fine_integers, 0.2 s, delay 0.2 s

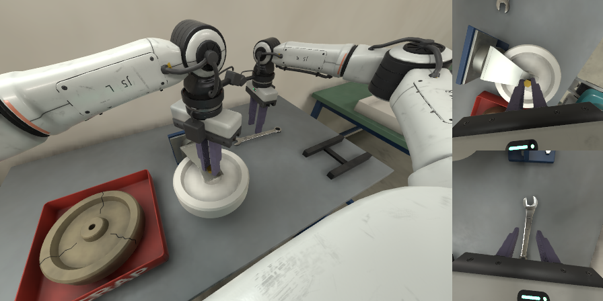R 544 -386 61, 0 1 -100, 99 -14 0, 48. L 384 -127 130, 0 0 -100, -85 -53 0, 18. Base. Head -29 46. Camera 142 -39 451, 62 -33 -71, -48 -88 0
54355,-38636,6116,-23666,-20574,-92,4776,38445,-12702,13004,-27431,15307,-39,1819,0,0,0,-4974,7949

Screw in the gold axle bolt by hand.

54335,-38624,6119,-23667,-20579,-93,4776,38377,-12631,13123,-27354,15452,-36,2919,-4,14,3,-4968,7948
